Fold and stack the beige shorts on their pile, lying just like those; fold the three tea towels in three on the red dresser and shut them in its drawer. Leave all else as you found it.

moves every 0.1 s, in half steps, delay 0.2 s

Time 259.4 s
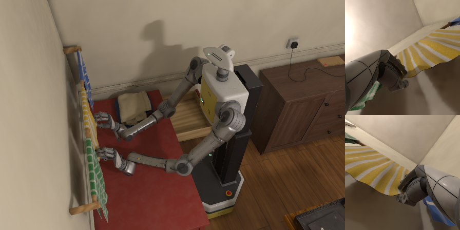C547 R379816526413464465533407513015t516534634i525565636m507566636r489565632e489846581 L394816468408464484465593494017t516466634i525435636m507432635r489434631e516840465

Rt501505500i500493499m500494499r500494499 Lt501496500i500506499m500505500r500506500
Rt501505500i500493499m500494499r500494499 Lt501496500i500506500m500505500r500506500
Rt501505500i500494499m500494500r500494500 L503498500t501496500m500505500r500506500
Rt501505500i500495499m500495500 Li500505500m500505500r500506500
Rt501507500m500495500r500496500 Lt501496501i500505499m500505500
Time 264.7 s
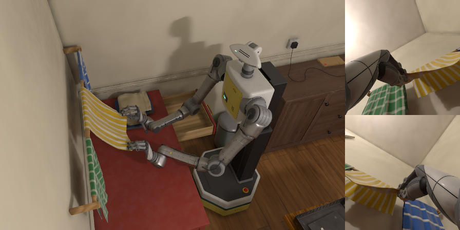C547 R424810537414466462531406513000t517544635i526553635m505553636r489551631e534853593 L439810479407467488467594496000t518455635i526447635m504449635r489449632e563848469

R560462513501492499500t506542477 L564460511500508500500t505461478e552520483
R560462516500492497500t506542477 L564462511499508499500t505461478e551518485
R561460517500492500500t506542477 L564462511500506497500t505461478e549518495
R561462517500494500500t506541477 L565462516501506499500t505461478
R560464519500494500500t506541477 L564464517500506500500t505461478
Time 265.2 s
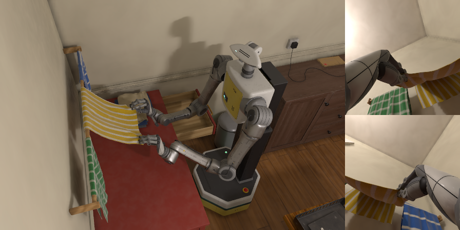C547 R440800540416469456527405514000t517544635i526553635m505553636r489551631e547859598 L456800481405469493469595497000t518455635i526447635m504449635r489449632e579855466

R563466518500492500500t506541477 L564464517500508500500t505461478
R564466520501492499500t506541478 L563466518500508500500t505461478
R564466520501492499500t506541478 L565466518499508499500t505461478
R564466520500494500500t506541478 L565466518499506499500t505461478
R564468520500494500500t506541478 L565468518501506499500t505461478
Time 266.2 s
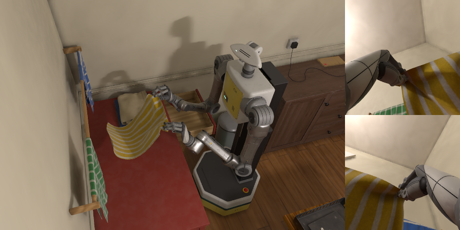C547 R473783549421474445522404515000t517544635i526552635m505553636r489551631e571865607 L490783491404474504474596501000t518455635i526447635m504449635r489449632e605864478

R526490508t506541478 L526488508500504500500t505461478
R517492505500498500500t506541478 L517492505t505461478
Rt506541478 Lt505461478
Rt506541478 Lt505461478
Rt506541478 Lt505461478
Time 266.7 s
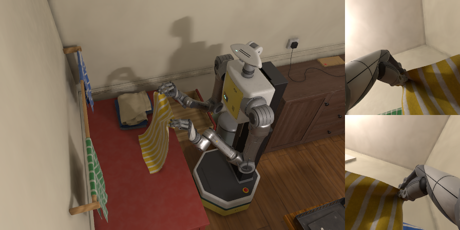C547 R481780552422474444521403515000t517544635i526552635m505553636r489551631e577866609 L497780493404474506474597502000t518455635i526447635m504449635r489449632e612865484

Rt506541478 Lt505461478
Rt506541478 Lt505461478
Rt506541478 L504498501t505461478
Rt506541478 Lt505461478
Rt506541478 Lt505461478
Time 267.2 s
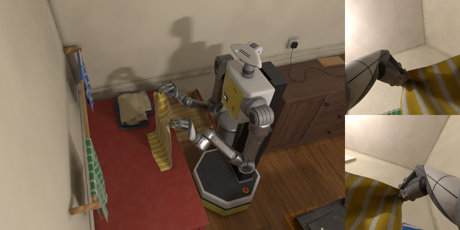C547 R481780552422474443521403515000t517544635i526552635m505553636r489551631e577866610 L497780493404474507474597502000t518455635i526447635m504449635r489449632e612865484

Rt506541478 Lt505461478
Rt506541478 Lt505461478
Rt506541478 Lt505461478
Rt506541478 Lt505461478
Rt506541478 Lt505461478
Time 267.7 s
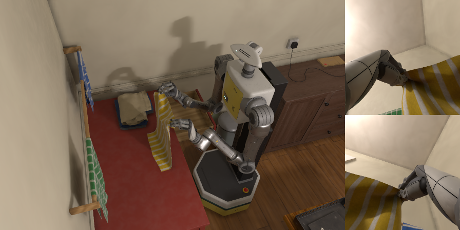C547 R481780552422474443521403515000t517544635i526552635m505553636r489551631e577866610 L498780493404474507474597502000t518455635i526447635m504449635r489449632e612865484

Rt506541478 Lt505461478
Rt506541478 Lt505461478
Rt506541478 Lt505461478
Rt506541478 Lt505461478
Rt506541478 Lt505461478
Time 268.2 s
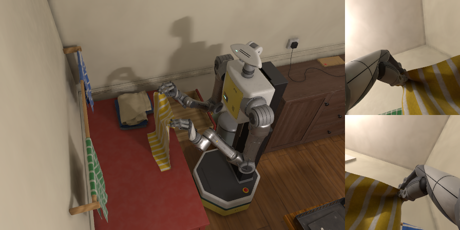C547 R481780552422474443521403515000t517544635i526552635m505553636r489551631e577866610 L498780493404474507474597502000t518455635i526447635m504449635r489449632e612865484

Rt506541478 Lt505461478
Rt506541478 Lt505461478
Rt506541478 Lt505461478
Rt506541478 Lt505461478
Rt506541478 Lt505461478
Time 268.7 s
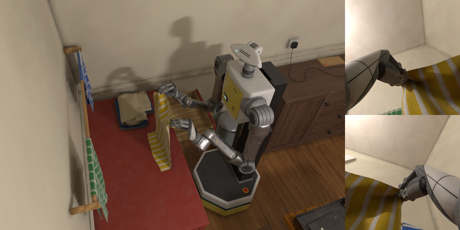C547 R481780552422474443521403515000t517544635i526552635m505553636r489551631e577866610 L498780493404474507474597502000t518455635i526447635m504449635r489449632e612865484

Rt506541478 Lt505461478
Rt506541478 Lt505461478
Rt506541478 Lt505461478
Rt506541478 Lt505461478
Rt506541478 Lt505461478
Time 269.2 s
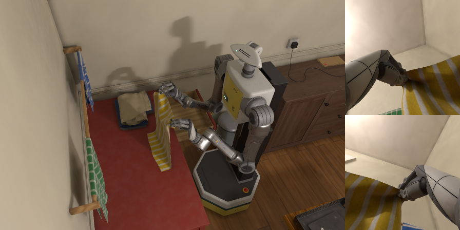C547 R481780552422474443521403515000t517544635i526552635m505553636r489551631e577866610 L498780493404474507474597502000t518455635i526447635m504449635r489449632e612865484

Rt506541478 Lt505461478
Rt506541478 Lt505461478
Rt506541478 Lt505461478
Rt506541478 Lt505461478
Rt506541478 Lt505461478
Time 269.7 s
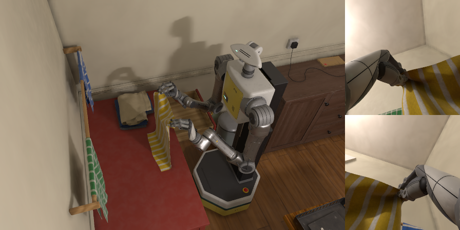C547 R481780552422474443521403515000t517544635i526552635m505553636r489551631e577866610 L498780493404474507474597502000t518455635i526447635m504449635r489449632e612865484

Rt506541478 Lt505461478
Rt506541478 Lt505461478
Rt506541478 Lt505461478
R504494501t506541478 L504494501t505461478
R507490501t506541478 L506490503t505461478
R510484504499498501500t506541478 L509484503499502501500t505461478
R513476504t506541478 L513476504500502503500t505461478
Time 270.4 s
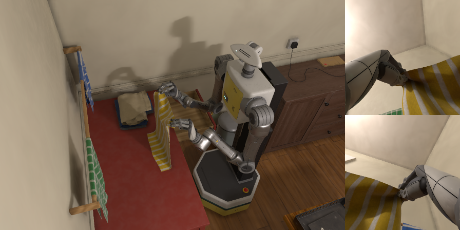C547 R481779552422474443521403515000t517544635i526552635m505553636r489551631e577866609 L498779493404474507474597502000t518455635i526447635m504449635r489449632e612865484

R516466504497498503500t506541478 L516464504t505461478
R517456505t506541478 L517456505500502503500t505461478
R514448505t506541478 L514448505t505461478
R510440504501498501500t506541478 L510440501t505461478e446494548
R504442501503498497500t506541478 L504442501500502494500t505461478e440492531
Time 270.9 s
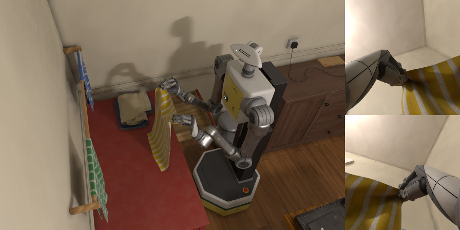C547 R484771552423472443522404517000t517544635i526552635m505553636r489551631e575866606 L501771494404472508472596502000t518455635i526447635m504449635r489449632e608866492

R500450500507500490500t506541478 L499450504500502489500t505461478e439490514
R483472495511502486500t506541478e456490471 L483470495500498483500t505461478e443490501
R462496488515504481500t506541478e446490493 L462494488500496477500t505461478e449490487
R452514487514504480500t506541478e453492502 L452514487498494476500t505461478e461492480
R455524490511504483500t506541478e469494509 L456524488500494480500t505461478e477494481
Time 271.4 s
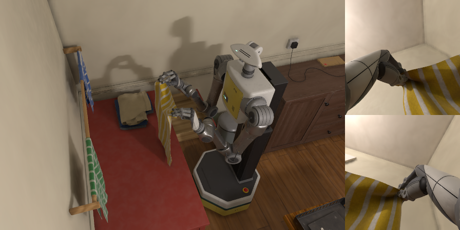C547 R482760552421483441514402510000t517544635i526553635m505553636r489551631e565864597 L498760493402483508483599501000t518454635i526447635m504449635r489449632e593863499

R463532489510504484500t506541478e482498516 L463532489500496483500t505461479e492498479
R466538489511506486500t506541478e486498523 L466538492498496484500t505461479e499500475
R467542488510506487500t506541478e486498526 L464544491497496483500t505461479e501500470
R464544488508504486500t506541477e484498529 L464544491498496482500t505462479e499498469
R462544488508504486500t506540477e483498520 L463542489500496483500t505462479e495498476
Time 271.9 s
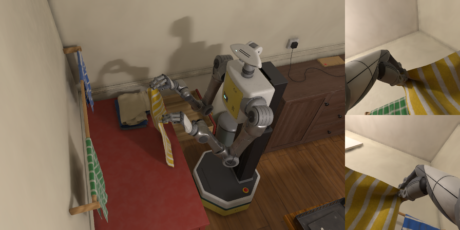C547 R469769548417502444499400499000t518545635i526553635m505553636r489551631e557862600 L486769490400501504501600500000t518454634i526446636m504449635r489449632e588862493

R463540489510504487500t505540478e486496506 L463540489501496484500t505462479e491496489
R463538489508504486500t505540478e489496497 L463538489501496484500t505462479e489496497
R463536489508504486500t505540478 L463536489500494486500t505462479e486496500
R463538489507504487500t505540478 L463538489500494486500t505462479e486496500
R463538489507504487500t505540478 L463538489500496483500t505462479e484494499
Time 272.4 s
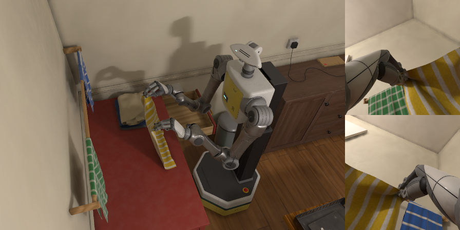C547 R459781545417517448485401492000t518545635i527554636m505553636r489551631e554862604 L475781486401516501516599500000t518453634i526445636m504449635r489449632e587862488

R463536489507504487500t505540478 L463538489501496484500t505462479e483494500
R463536489510504487500t505540478 L463536489500496486500t505463479e482494502
R463538489510506487500t505540478 L463538489500496486500t505463479e480494500
R460538490507506487500t505540478 L463538489501496484500t505463479
R462536488507504487500t505540478 L462538488501496484500t505463479
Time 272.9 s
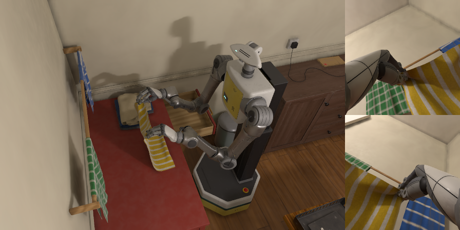C547 R448793542418530452474405485000t518546635i527554636m505553636r489551631e550861603 L464793483405530497530595501000t518453634i526445636m504449635r489449632e583861488

R463536489507504487500t505540478e472488506 L462536488501496484500t505463479e477490484
R462538491507504487500t505539478e465486522 L462536491500494486500t505463479e478488465
R462536488507504487500t505539478e457484528 L462536491498494484500t505463479e479486455
R462536488507504487500t505539478e455482529 L460538490500496486500t505463479e478484454
R462536488508504489500t505539478e455480529 L462538488501498487500t505463479e479482452
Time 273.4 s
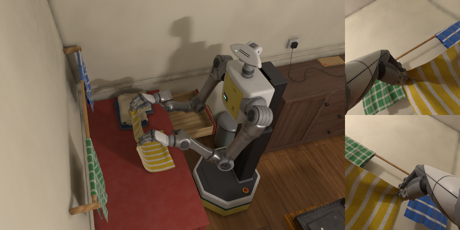C547 R436804539420543458462410481000t518546635i527554636m505553636r489551631e544858603 L453804480410543493543590503000t518452634i526445636m504449635r489449632e578859484

R463538489507502490500t505539479e455478529 L462538488501498487500t505463479e478480451
R463536489505502489500t505539479e459478522 L463536489501498487500t505463479e475478451
R460538490505502489500t505539479e468482505 L463536489501498487500t505463479e474476455
R460536490504502490500t505539479e473484491 L460536490503498489500t505463479e473478474
R462538488504502490500t505539479 L462538488503498489500t505463479e472482492
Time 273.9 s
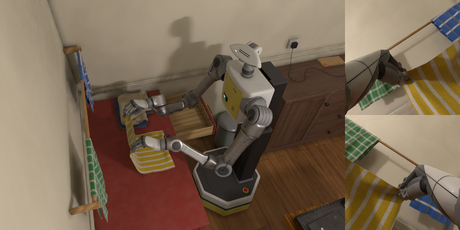C547 R425815536424554463451416477000t518547634i527554636m505553636r489551631e533853611 L442815477416554492554584505000t518452634i526444636m504449635r489449632e573854472

R462536488505502489500t505539479 L463536489500498489500t505463479e472482492
R464534491505502489500t505539478 L464534491500496489500t505464479e470478482
R467530491505504491500t505538478 L466532489501496490500t505464479e470478482
R473526491504502493500t505538478e479486488 L472526492503498491500t505464479e473482493
R480520492503502494500t505538479e473482502 L479520493501500493500t505464479e479486502
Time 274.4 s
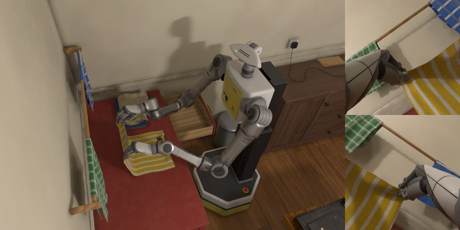C547 R415826533429563467443422474000t518547634i527555636m505553636r489551631e526850608 L432826474423562490562578508000t518452634i526444636m504449635r489449632e566849467

R486514497503502494500t505538479e477484506 L486512497500500494500t505464479e483490503
R490508499t505538479e484490499 L492508500t505464479e486492503
R496504499t505538479 L497504500t505464479
Rt505538479 Lt505464479
Rt505538479 Lt505464479
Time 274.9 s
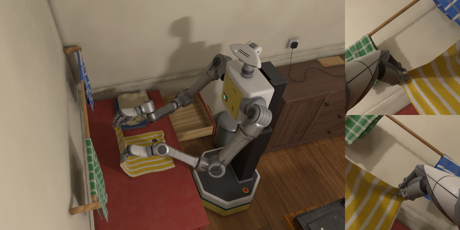C547 R409831532432567470439425473000t518547634i527555636m505553636r489551631e522846607 L426831472426566490566575509000t518452634i526444636m504449635r489449632e562846466

Rt505538479 Lt505464479
Rt505538479 Lt505464479
Rt505538479 Lt505464479
Rt505538479 Lt505464479
Rt505538479 Lt505464479
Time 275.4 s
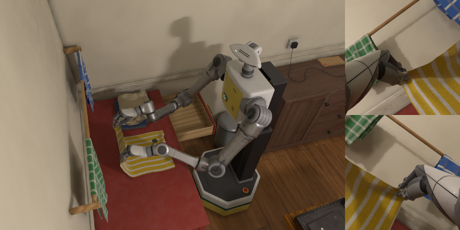C547 R409831531432567470439425473000t518547634i527555636m505553636r489551631e522846607 L427831472426566490566575509000t518452634i526444636m504449635r489449632e562846466

Rt505538479 Lt505464479
R501498501t505538479 L500498500500498497500t505464479
R497500500501500499500t505538479 L497502497t505464479
R492506500t505538479 L491506497t505464479
R486510500501502496500t505538479 L487510496500498497500t505464479
R480514500503504494500t505538479 L483516495500498494500t505464479
R475522501503504494500t505538479 L477522492501498493500t505464479
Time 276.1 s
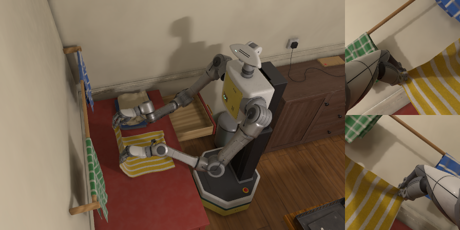C547 R408833531433567470438426473000t518547634i527555636m505553636r489551631e521846607 L425833472427568489567574509000t518452634i526444636m504449635r489449632e561845466

R470530499503502494500t505538479 L473530491503496491500t505464479e473478496
R469534498503504491500t505538479 L471534489503496491500t505464479e472476492
R469536498504504490500t505538479 L471538489501496490500t505464479e470478502
R470540499504504490500t505538479 L473538491501496490500t505464480
R480538503504504493500t505538479 L483540495500496492500t505464480
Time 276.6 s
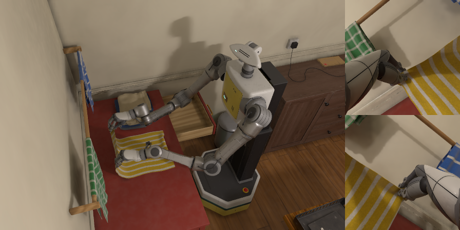C547 R400841531437573474432431473000t518547634i527555636m505553636r489551631e517843602 L418841469432573489572569512000t518451634i526444636m504449635r489449632e555841466

R503540508503502494500t505538479 L506540500500498494500t505464480
R523538511t505538479 L526538505t505465480
R537536513t505538479 L538538506t505465480
R543534513501502501500t505538479 L543534508t505465480e534526505
R543534516t505538479 L544532509500498500500t505465480e535522495
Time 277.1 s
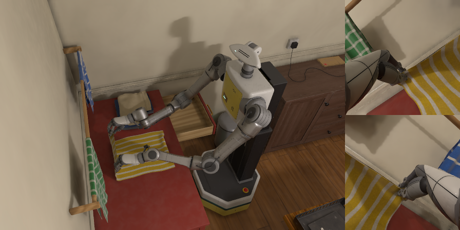C547 R399852532440577476428436473000t518547634i527555636m505553636r489551631e518843599 L417852470437576488575564514000t518451634i527443636m504449635r489449632e554842470

R543532516500502503500t505538479e537526513 L544532509t505465480e537520488
R546530516t505538479e533524523 L547532509499498501500t505465480e538520484
R546528516t505538479e530520529 L548528510t505465480e539520485
R546528516t505538479e528518532 L548528510t505465480e541522498
R546528516499502501500t505538479e528516532 L548530510501498501500t505465480e541524509
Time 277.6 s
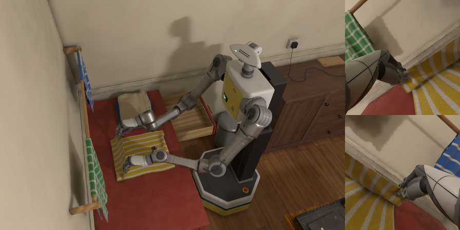C547 R411861535439576477429435474000t518547634i527555636m505553636r489551631e529851603 L428861473436576486574565515000t518451634i527443637m504449635r489449632e564848469

R546530516t505538479e528514532 L547530512t505465480e541522509
R544530515t505538479e527514529 L545530510499498501500t505465480e538516498
R544530515500502503500t505538479e527512529 L545532510t505465480e538516495
R543530516t505538479e529514525 L544532509500498503500t505465480e538518503
R541528515t505538479e534514513 L543526508t505465480e538518512
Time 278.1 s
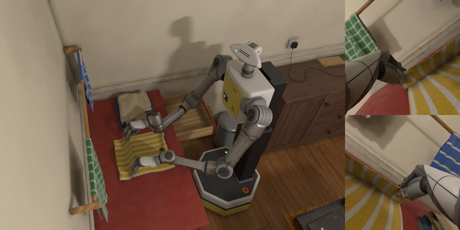C547 R422869538438575478429434475000t518547634i527555636m505553636r489551631e537855611 L440869476436575485573566516000t518451634i527443637m504449635r489449632e575854469

R536522512t505538479e534514505 L537520508t505465480e533514512
R531516511t505538479e528510505 L531516505t505465480e527510509
R524512509t505538479e520508505 L524512504t505465480e520508505
R516506507t505538479e513504504 L518508501t505465480e514504503
R510504507500502500500t505538479e507502501 L513504501t505465480e507502501
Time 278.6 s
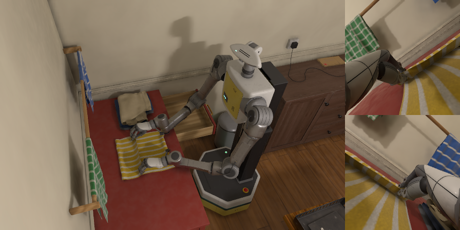C547 R431875541437574478430433475000t518547634i527555636m505553636r489551631e546859615 L449875478435574485573567516000t518451634i527443637m504449635r489449632e585858471

Rt505538479e501500501 Lt505465480
Rt505538479 Lt505465480
Rt505538479 Lt505465480
Rt505538479 Lt505465480
Rt504535481i492477489m500488493r500501500 Lt504467482i493524489m501509495r500499500
R501494501t502520490i495488494m501496496r500505500 L503494497t501482491i496513494m502502497r500495500
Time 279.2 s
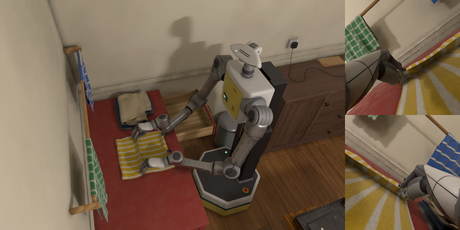C547 R433877542437575478429433476000t518547634i527555636m505553636r489551631e548860616 L451877479435574485573567516000t518451634i527443637m504449635r489449632e587859472

R501492501t500505498i497496498m500500498r500504500 L501492499t500497498i499502499m503497499
R503490503t499494500i499506500m499505499r500508500 L503490500t499508501i498497499m503492501r500493500
R507490501t499496501i498498499m500502500r500503500 L507490501t499506501i498502498m502495501r500496500
R510490501t499493501i498500498m500505500r500505500 L511492503t498511502i497500498m501492501r500494500
R514490503m500503500r500502500 L516492507i499500498m501495500r500496500
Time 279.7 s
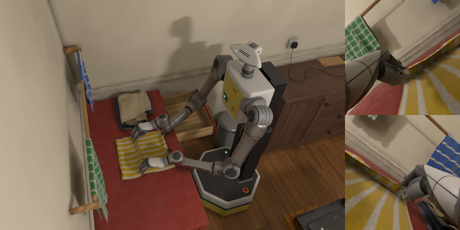C547 R433876542437575478429433476000t518545634i526560637m506557635r489558631e548860616 L451875479435574485573567517000t518453633i526439637m506444635r489443631e587859471

R520492505t499494500i499505499m500505500r500505500 L520492508t499507500i499495499m500494500r500494500
R526492505t500499499i500502500m500501500r500502500 L523492508t500501500i501497501m500499500r500498500
R527492507t500497500i500505501m500504500r500504500 L526492508t500503499i501494501m500497500r500495500
R527492507i501502501m500502500 L527492509r500497500
R527490507t499495500i500506500m500506500r500505500 L527490509t499505500i500494500m500494500r500494500
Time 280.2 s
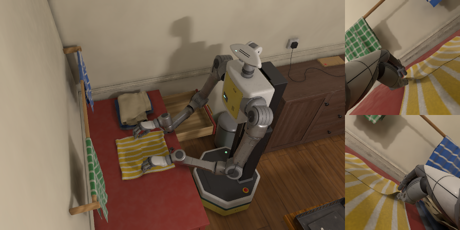C547 R438874543437574478429433476007t517539634i524562635m507562635r489562631e550861618 L455874481435574485573567517010t516463635i525437635m507437635r489437631e591860471

R526488508t500498500i500502500m500502500r500502500 L526486508t500501500i500498500m500498500r500498500
R521488509501500496500t499496500i500505500m500505500r500505500 L523488505501500496500t499504500i500496500m500496500r500496500
R523488511503500491500t500499500i500501500m500501500r500501500 L523488505501500490500t500502500i500498500
R531482513505498486500t499496500i500504500m500504500r500504500e482488541 L531484508503500486500t499506500i500494500m500494500r500494500e504492467
R544480520508498480500t500498500i500501500m500501500r500501500e477484553 L546480513504500479500t500502500i500498500m500498500r500498500
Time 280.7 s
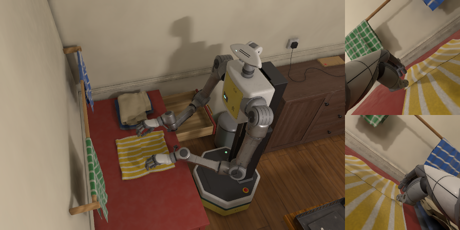C547 R444871545438576479428435476017t516534635i525567635m507568635r489568631e554861622 L462871482437576486574565517020t516467634i525431635m507432635r489431631e596861470

R557480524509498473500t499495500i500505500m500504500r500505500e478480551 L558478517506502470500t499505500i500496500m500496500r500496500
R563482524511498469500t500498500i500501500m500501500r500502500e480482541 L564482520508502466500t500502500i500498500r500499500
R564488523512498467500t499496500i500504500m500504500r500504500e479484530 L567488520508502466500t499505500i500495500m500495500r500495500
R566496521513500466500t500499500i500501500m500501500r500501500 L567494520506502465500t500502500i500498500m500498500r500498500
R565500518513500466500t499496500i500505500m500505500r500504500 L565500518506502465500t499504500i500496500m500496500r500495500
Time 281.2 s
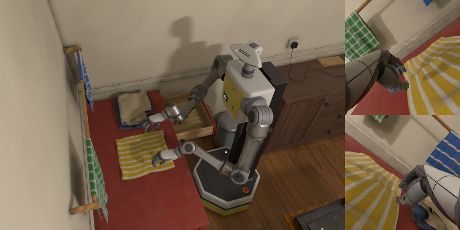C547 R458868551457589484416454470025t515530635i525571635m507571635r489572631e551858635 L476868487456589491587545519030t515473634i525426635m507426635r489426631e598858462

R564504514513500466500t500499500i500501500m500501500r500501500 L563506518506500465500t500502500i500498500m500498500r500498500
R558510514513500466500t499496500i500504500m500505500r500504500 L558510517506498465500t499505500i500495500m500495500r500495500
R548516513511500469500t499493500i500506500m500506500r500506500 L548516513505500469500t499507500i500493500m500493500r500493500
R536524509508500477500t498490500i500510500m500510500r500510500e493496499 L536526509504500476500r500494500
R523528505507500484500 L524530507502500483500
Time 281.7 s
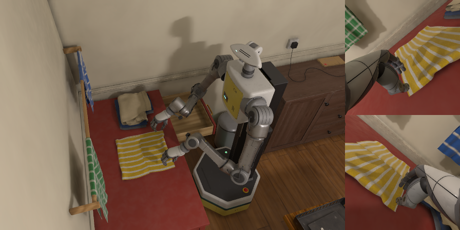C547 R476870556485599495407485466034t514526635i525576635m507576635r489576631e549856637 L494870492485599497597516520041t514478634i525420635m507420635r489420631e598858460

R514524503504500490500 L514526505503500489500
R509516503 L507516501
R504508501500500497500 L503506500
L503500500
hold
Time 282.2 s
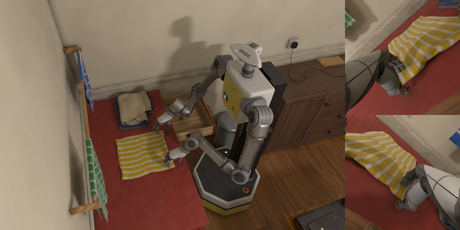C547 R481876557496600499406496466052t513517635i525585635m507585635r489585631e550856638 L499876493496600499598504520051t513483634i525416635m507415635r489415631e599859462

hold
R500502500 L500502500
R500506500 L500506500
R501508499 L501510501
R501508499 L501510501
R501510499 L501508501e496498496
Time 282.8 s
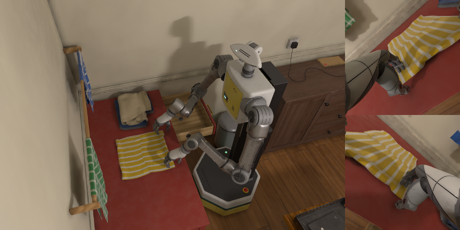C547 R480877557497600499406497466052t513517635i525585635m507585635r489585631e550856638 L499877493496600499598504520051t513483634i525416635m507415635r489415631e600859462

R501510499t500503500i500498500m500498500r500498500 L500508500t500498500i500502500m499502500r500502500
R500506500i500497500m500497500r500497500 Lt500495500m499501500
R499506499t501505500i500498500m500498500r500499500 L497506500t501488499i499505500m500503500r500505500
R496506499i500496500m500496500r500496500 L494506500t502476496i499511499m500505499r500505500
R494506497t501510499m500498500r500494500 L493506499500500500500t503471494i499513498m500507499
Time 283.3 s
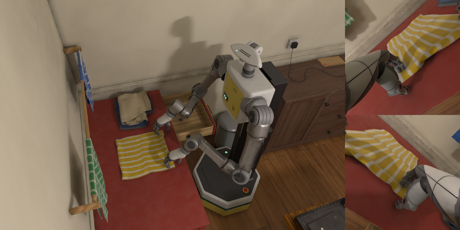C547 R480879557497600499406497466050t513517635i525583635m507583635r489584631e550856637 L499879493496600499598504520050t513483634i525417635m506417635r489416631e600859461

R494506497t502523496i499490498m500495499 L494506497t503467489i499518495m500511497r500505500
R496504499t503529494i499488498m500495499r500496500 L497502497t501481493i499513496m500510498r500507500
R496504499t504535490i499483496m500491498r500497500 L499500499t499496499i500506499m500507499r500507500
R496502499t502525491i499485496m500490498r500495500 L497498500t496523509i501491504m500496503r500501500
R499500499t501520491i499485495m499488497r500493500 Li501492504m500498503r500501500
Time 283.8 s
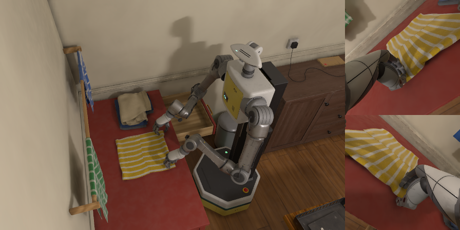C547 R479879556498600499406497466026t516533632i524573634m507578634r489577631e549856637 L497880493496600499598504520000t520448626i524436631m506428633r489424631e598859461

R499498499t500514494i499488496m499491498r500493500 L499498499t497512505i501494502m500497502r500503500
R496498499t500514494i499486496m500493499r500494500 L497502500t500495499i500503499m500502500r500506500
R496498499t500515493i499485495m500494499r500495500 L496504499t501483494i499510497m500505498r500505500
R496498499t501517492i498483494m500493498r500496500 Lt503471488i498516495m500509497
Rt501518492i498482494m500493498r500496500 L497502497t503473487i498515495m500509497
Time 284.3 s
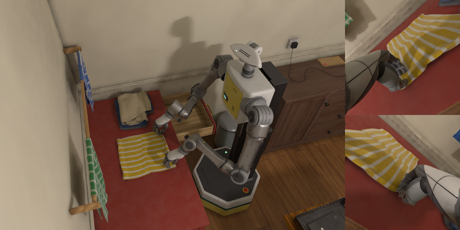C547 R478880556497600499406496466000t519551627i524566633m506565632r489568631e549856636 L496879493496600499598504520018t516463633i525430635m506428635r489430631e597858461

R499500499t501518491m500493498 L497500500t501481490i499512495m500507498r500502500
R499500499t501519491i498480493m500492498r500497500 L497498500t501483491i499513495m500505499r500502500
R497500497t501521490i498479492r500497500 L496500499t501483491i499515494m500504499r500503500
R496500499t502521489m500491497 L496500499t497515507i501496502m500496504
Rt502522488i497478491r500498500 Li500498502m500498504r500504500
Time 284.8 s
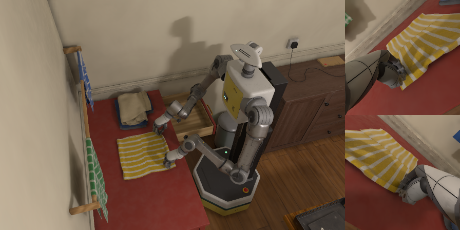C547 R477879556497600498406496466000t519550629i524565635m506563634r489563631e548856636 L495880493496600499598504520000t520445627i524437633m506439631r489434631e597858461

Rt502521489m499491496r500498500 Li500499502m500499503r500503500
R503502500t502522489m499491496 Lt499505503i500500502m500502502r500504500
Rt502523488 Lt500501502i500502501m500503501r500505500
Rt502523488i496478491m500490496r500499500 Li500503501m500504501r500505500
Rt502523488 Lt500499501i500504500m500505500r500505500
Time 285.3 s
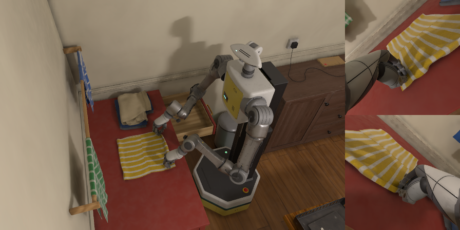C547 R476879555497600498406496466000t519551629i526565635m506562634r489559631e547856636 L494879492496600499598504520000t518455633i525438635m506440635r489438631e596858461

Rt502523488i495477491 Lt500498501i500505500m500505500r500505500
Rt502523488r500499500 Lt500497501i500506500m500506500r500505500
Rt502524487m499490495 Lt501496500m500506500r500504500
Rt502524487i497476490m499491496r500499500 Li500508498
Rt502524487r500499500 Lt502483494i497512496m500506497
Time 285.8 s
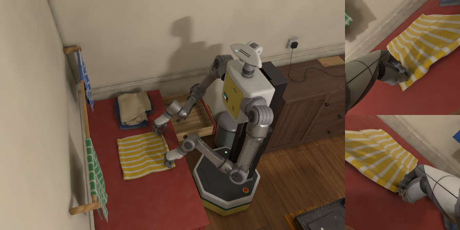C547 R476879555496600498406496466000t519551630i524565636m507561634r489558631e547856636 L494879492496600499598504520000t518453635i525442636m506445636r489446631e596858461

Rt502524487m500491496 Lt504468485i495519491m499509494
Rt502524487r500499500 Lt506458477i493524488m499512492
Rt502524487 Lt505459478m499510494
Rt502525486i497476489r500499500 Lt505462479
Rt502525486m499491496 Lt505464480
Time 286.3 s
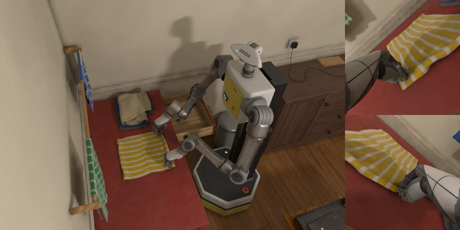C547 R476879555496600498406496466000t519552630i525564636m507560634r489557631e547856636 L494879492496600499598504520000t518450634i526443636m506451634r489449631e596858461

Rt502525486i498475489 Lt504465480m501500500
Rt502525487 Lt504465480
Rt502524487 Lt504465480
Rt502524486 Lt504465480m500501500
Rt502524486m500492496r500499500 Lt504465480
